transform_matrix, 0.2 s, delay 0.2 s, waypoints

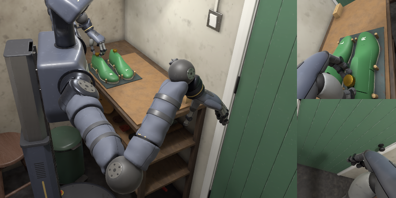R 448 -377 321, 0 0 -100, 100 0 0, 96, tips 15 -12 123, 21 106 124, 4 106 125, -13 107 122, -28 104 102. L 229 573 112, 0 0 -100, -79 62 0, 28, tips 15 -25 124, 25 -69 126, 6 -67 125, -9 -40 58, -21 -39 53. Base. Camera 42 -1061 925, 25 78 -57, 96 -27 5
right matrix: 0.001 1.000 0.000 0.448 1.000 -0.001 0.000 -0.377 0.000 0.000 -1.000 0.321; gripper: 0.096; thumb: 0.015 -0.012 0.123; index: 0.021 0.106 0.124; middle: 0.004 0.106 0.125; ring: -0.013 0.107 0.122; little: -0.028 0.104 0.102
left matrix: -0.619 -0.786 0.002 0.229 -0.786 0.619 -0.001 0.573 0.000 -0.003 -1.000 0.112; gripper: 0.028; thumb: 0.015 -0.025 0.124; index: 0.025 -0.069 0.126; middle: 0.006 -0.067 0.125; ring: -0.009 -0.040 0.058; little: -0.021 -0.039 0.053
base: 0.000 0.000 0.000

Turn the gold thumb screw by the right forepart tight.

right matrix: 0.001 1.000 0.000 0.448 1.000 -0.001 0.000 -0.377 0.000 0.000 -1.000 0.320
left matrix: -0.212 -0.977 0.002 0.228 -0.977 0.212 0.000 0.573 0.000 -0.002 -1.000 0.112; index: 0.024 -0.069 0.126; middle: 0.006 -0.066 0.125
